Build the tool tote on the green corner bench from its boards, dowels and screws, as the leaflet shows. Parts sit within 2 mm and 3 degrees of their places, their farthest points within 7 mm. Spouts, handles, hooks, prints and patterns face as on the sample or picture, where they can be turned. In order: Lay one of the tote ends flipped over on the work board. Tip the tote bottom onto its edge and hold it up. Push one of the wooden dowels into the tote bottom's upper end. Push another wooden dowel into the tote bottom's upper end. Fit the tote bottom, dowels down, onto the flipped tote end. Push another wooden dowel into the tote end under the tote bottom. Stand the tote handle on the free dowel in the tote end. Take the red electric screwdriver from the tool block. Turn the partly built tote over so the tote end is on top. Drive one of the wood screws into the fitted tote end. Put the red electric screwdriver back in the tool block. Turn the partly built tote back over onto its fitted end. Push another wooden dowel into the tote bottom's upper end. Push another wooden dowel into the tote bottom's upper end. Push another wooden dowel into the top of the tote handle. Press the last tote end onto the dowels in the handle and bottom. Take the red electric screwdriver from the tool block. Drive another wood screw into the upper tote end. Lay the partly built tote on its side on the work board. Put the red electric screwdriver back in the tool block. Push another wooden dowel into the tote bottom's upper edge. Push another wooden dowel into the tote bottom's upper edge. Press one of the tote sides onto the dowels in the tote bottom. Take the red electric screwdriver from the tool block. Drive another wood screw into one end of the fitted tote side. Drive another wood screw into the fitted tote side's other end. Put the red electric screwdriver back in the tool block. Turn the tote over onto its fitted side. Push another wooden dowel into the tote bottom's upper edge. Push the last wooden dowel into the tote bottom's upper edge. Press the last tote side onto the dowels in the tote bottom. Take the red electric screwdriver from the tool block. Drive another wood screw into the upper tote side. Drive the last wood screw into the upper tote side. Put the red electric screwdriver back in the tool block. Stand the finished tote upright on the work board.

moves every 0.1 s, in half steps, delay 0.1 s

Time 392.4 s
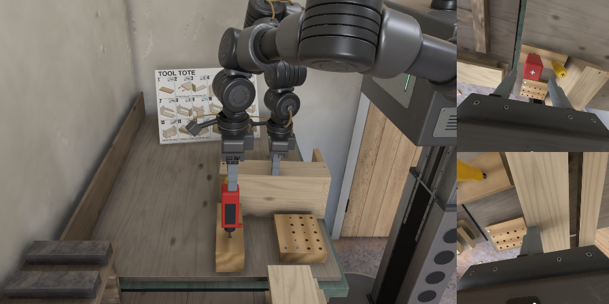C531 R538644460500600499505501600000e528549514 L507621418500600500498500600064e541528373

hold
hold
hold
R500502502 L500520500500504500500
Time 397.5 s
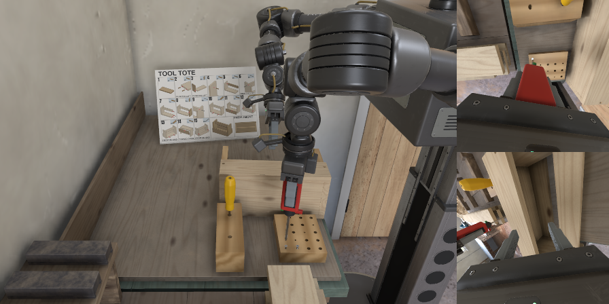C531 R540639489497577436504564577062e548568593 L542633417500600500530500595042e543534364

R504516544460500503500
R501526539460500503500
R501538533457500501500
R500544529457500501500
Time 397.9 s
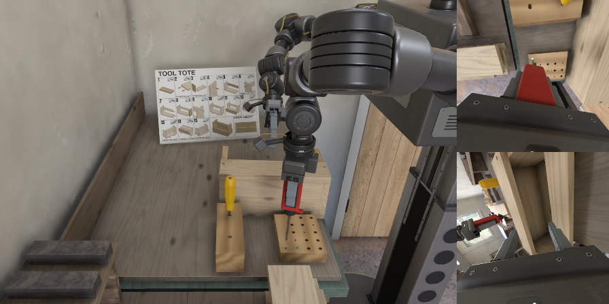C531 R540641498496556417502583556062e567577609 L543633417500600500530500595042e543533364

R502550526459500501500e529550502
R501552524459500501500
R501552522460500503500
R500550520462500502500
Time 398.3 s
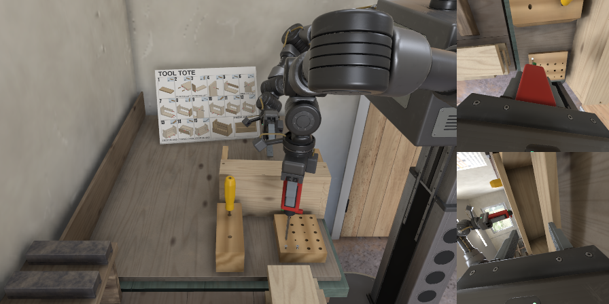C531 R540650504496533406502594533062e574588610 L543633417500600500530500595042e543534364

R503536503472500502500
R504522489484500500500
R501508485
hold
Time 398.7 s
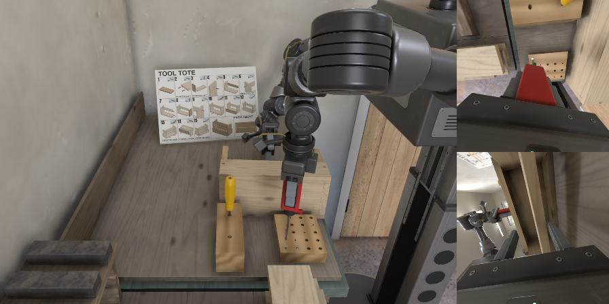C531 R541659506496510401500599510062e576600605 L542633417500600500530500595042e543533364

R500500498500502500500
hold
hold
L502508500
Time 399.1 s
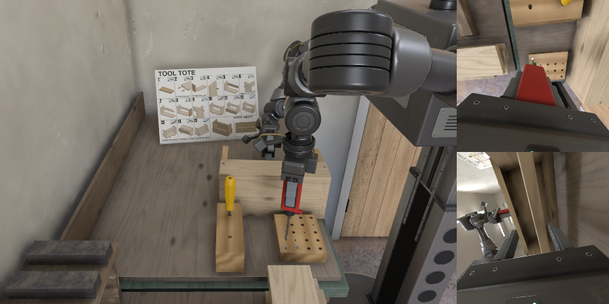C531 R541660505495508400500600508062e576601604 L542633417500600500530500595042e543534364

L504518499
L504522499
L502518500
L500512500
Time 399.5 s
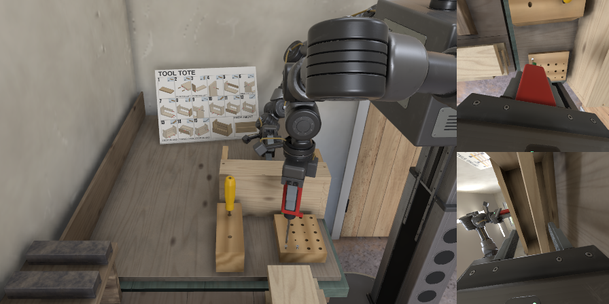C531 R540659505495509400500600508062e576601604 L543636417500600500530500595042e542536364

L500510500
hold
hold
hold
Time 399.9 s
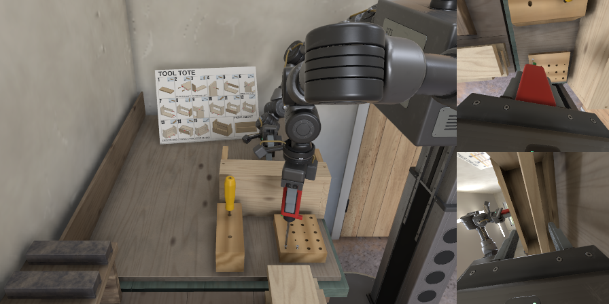C531 R541659505495508400500600508062e576601604 L543637417500600500530500595042e542538364

hold
hold
hold
hold
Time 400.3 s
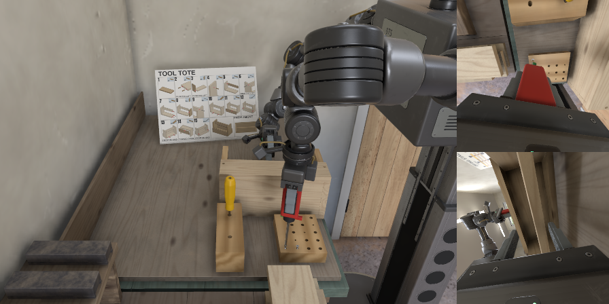C531 R541659505495508400500600508062e576601604 L543638417500600500530500595042e542538364

hold
L500496500
L500484500
L500468500
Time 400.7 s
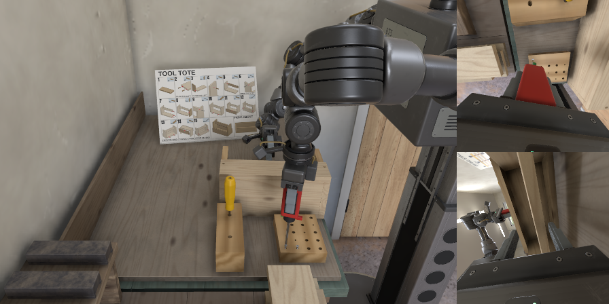C531 R541659505495508400500600508062e576601604 L543638417500600500530500595042e542538364

L502456500
L502442502
L506432509e516442509
L520428532e509432533
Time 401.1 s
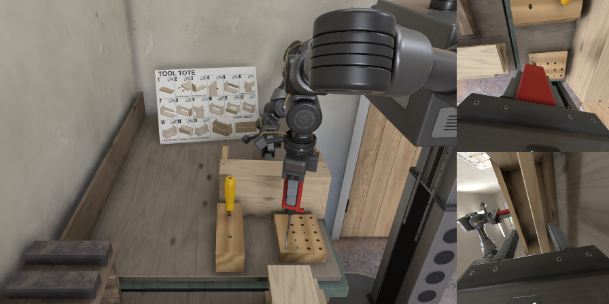C531 R540659505495508400500600508062e576601605 L543630417500600501530500595042e544532363

L536430560
L549432579
L552432587
L555432588
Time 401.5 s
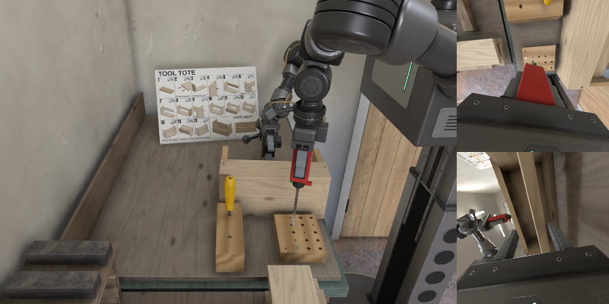C531 R540659505495509400500600509062e576601604 L549616427500600500530500595042e545518373

L554434584
L554434584e522436587
L554434586500500498500e528436588
L555436590e532440587
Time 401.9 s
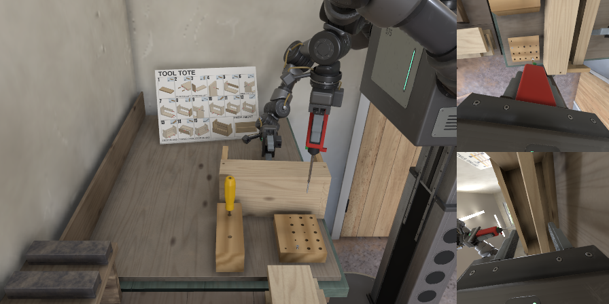C531 R540659505495508400500600508062e576601604 L560603444500600500530500595042e547505390

L556442592e534450587
L556466592e527468592
L552492587
L536518560
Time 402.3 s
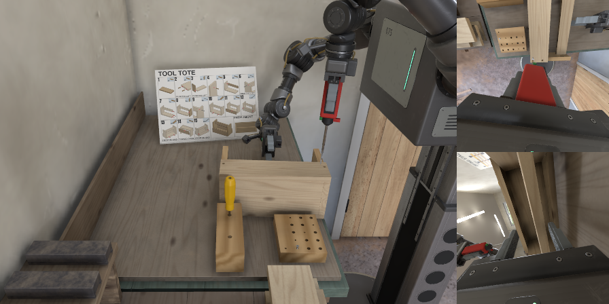C531 R541659505495508400500600508062e576601604 L571592462500600499530501595042e554495409

L517532529
L504526507
hold
hold
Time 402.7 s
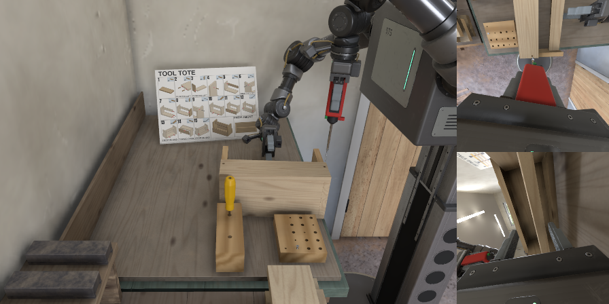C531 R540660505495508400500600508062e576601604 L576597471500600500530500595042e553498420

hold
hold
L502510500
R500500500 L502520498500500502500
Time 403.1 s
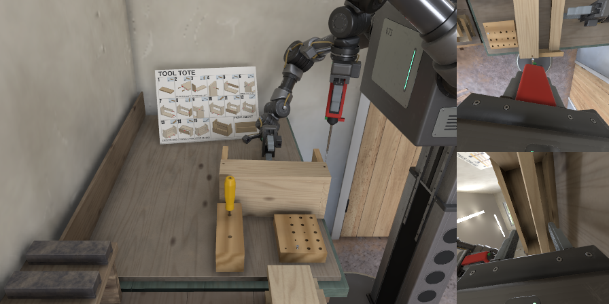C531 R541659505495508400500600508062e576601604 L576597470500600500530500595042e553498420

L502522498
L502516500
L502514500
L502514500
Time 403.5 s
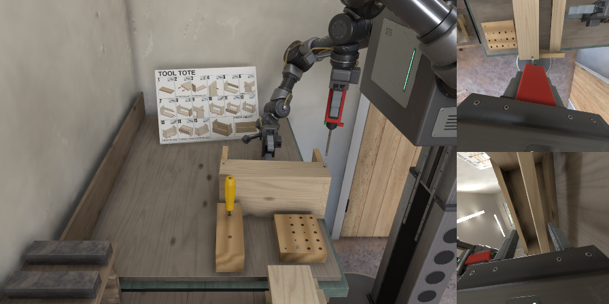C531 R540659505495509400500600509062e576601604 L576601470500600500530500595042e551501422

hold
hold
hold
L500498500
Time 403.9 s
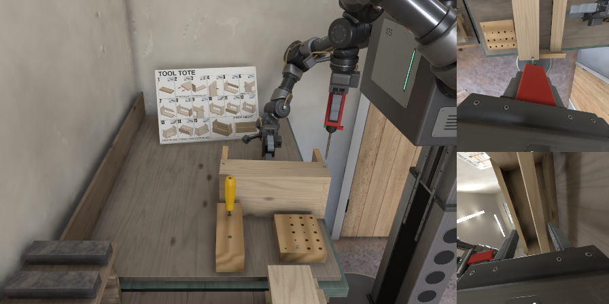C531 R540659505495508400500600508062e576601604 L576603470500600500530500595042e550502423

hold
L500504500
L500514500
L500522500
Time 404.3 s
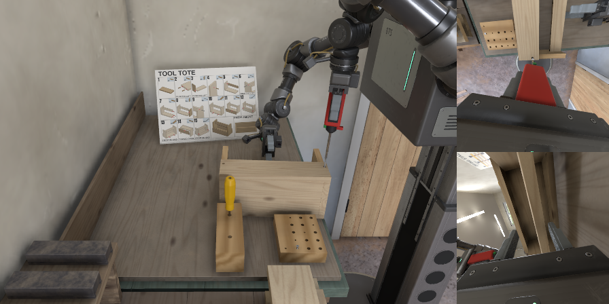C531 R541659505495509400500600508062e576601604 L576604470499600500530500595042e550503424

L500522498
L502518498
L502520498
L500522500
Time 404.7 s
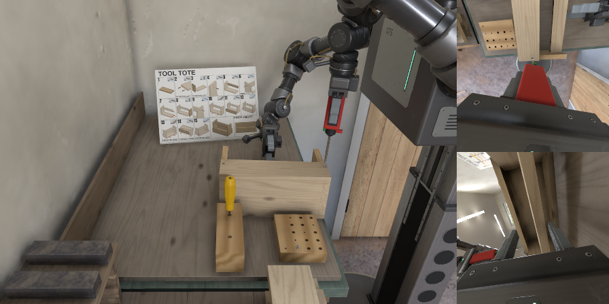C531 R541659505495509400500600509062e576601604 L576606470499600500530500595042e549504425

hold
L498524498
hold
hold
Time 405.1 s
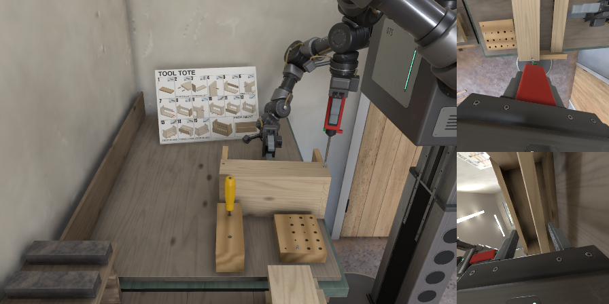C531 R541659505495509400500600509062e576601604 L577606470499600499530501595042e549504425

hold
L498524500
hold
hold
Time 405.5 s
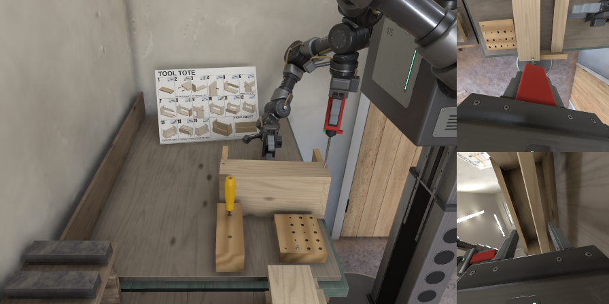C531 R541659505495509400500600509062e576601604 L577607470499600499530501596042e549505425

hold
L500522500
hold
L498522500
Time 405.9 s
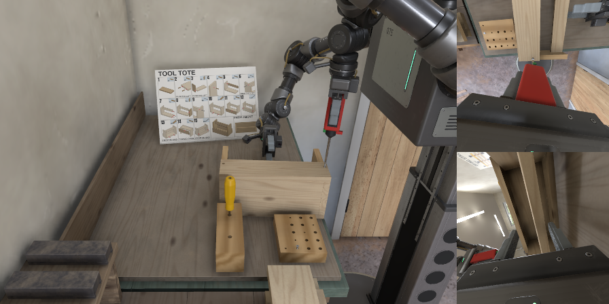C531 R541659505495509400500600509062e576601604 L577607470499600499529501596042e549505426

L498522500
hold
hold
L500522500
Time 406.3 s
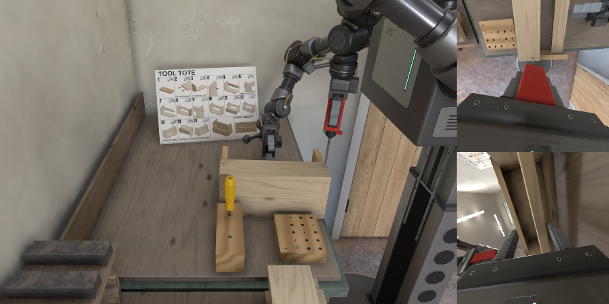C531 R541659505495509400500600509062e576601604 L576607470499600499529501596042e549505426

hold
hold
L498520500
L498520500
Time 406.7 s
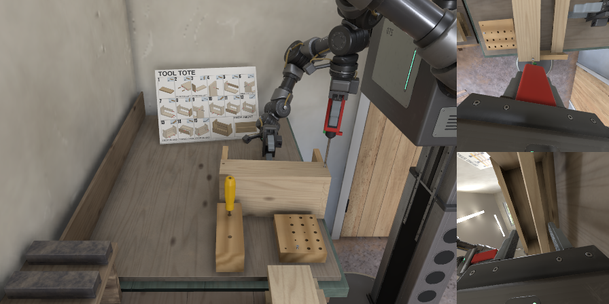C531 R541659505495509400500600509062e576601604 L577608470499600499529501596042e549506426

hold
L500520500
L500520500
hold
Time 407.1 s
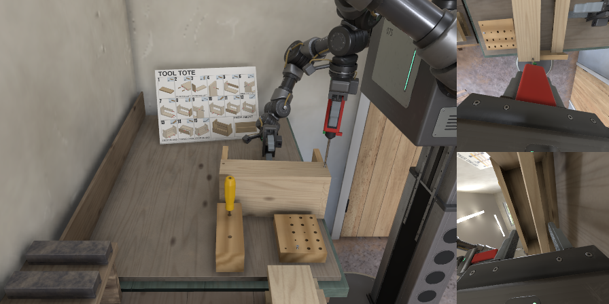C531 R541659505495509400500600509062e576601604 L576608470499600499529501596042e549506426

L498520500
hold
hold
L500520500
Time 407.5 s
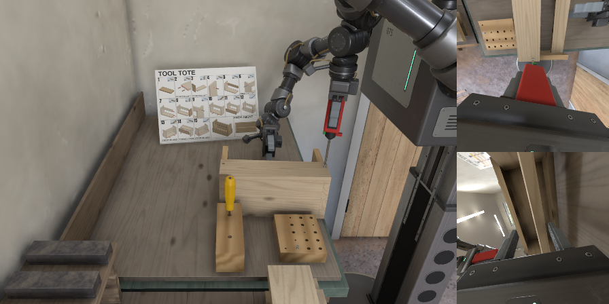C531 R541659505495509400500600509062e576601604 L576608470499600499529501596042e549506426

L500520500502502500500
hold
hold
L498520498
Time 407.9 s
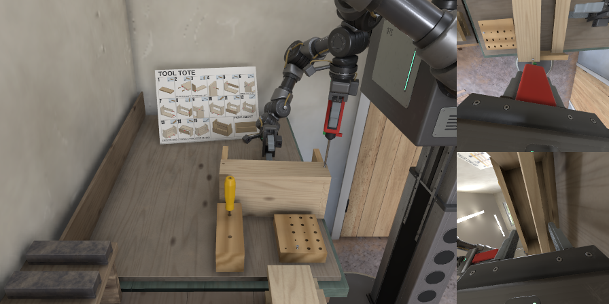C531 R541659505495509400500600509062e576601604 L577609470499600499529501596042e549506427

hold
hold
hold
hold
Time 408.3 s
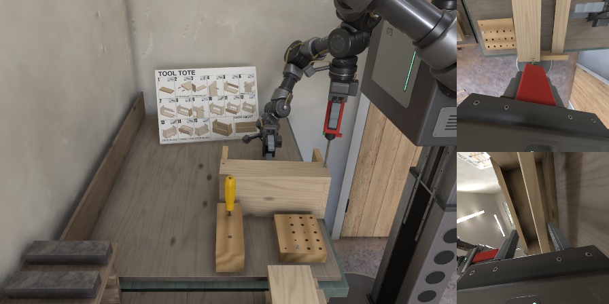C531 R541659505495509400500600509062e576601604 L576609470499600499529501596042e548507426

hold
hold
L500518500
L500520500
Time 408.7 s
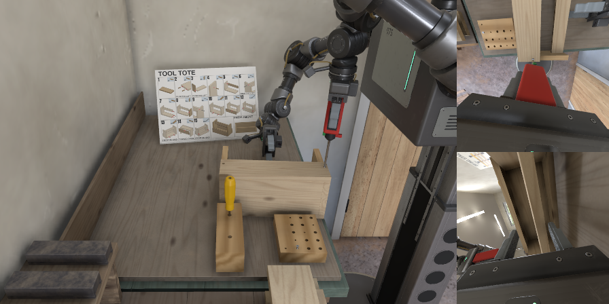C531 R541659505495508400500600508062e576601604 L576609470499600499529501596042e548507426

L500522500
hold
L498522500
hold
